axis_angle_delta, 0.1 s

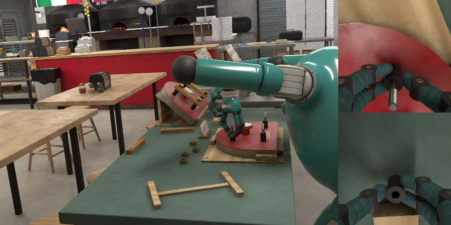R 662 -239 23, 0 0 -100, -87 -50 0, 15, tips 0 -17 146, 12 15 147, -12 15 147. L 347 140 67, -2 0 -100, 99 -12 -2, 10, tips 0 15 145, 12 -11 146, -12 -12 146. Base. Camera -493 1427 522, 65 -72 -22, -75 -66 -8

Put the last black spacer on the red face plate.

right position: 0.0 0.0 0.0; gripper: 0.0; thumb: 0.0 0.7 -0.3; index: 0.0 -0.6 -0.2; middle: 0.0 -0.5 -0.2
left position: 0.0 0.0 -0.2; rotation: 0.02 -1.00 -0.05 0.1; gripper: 0.0; thumb: 0.0 -1.9 -0.9; index: 0.0 1.5 -0.7; middle: 0.0 1.5 -0.7
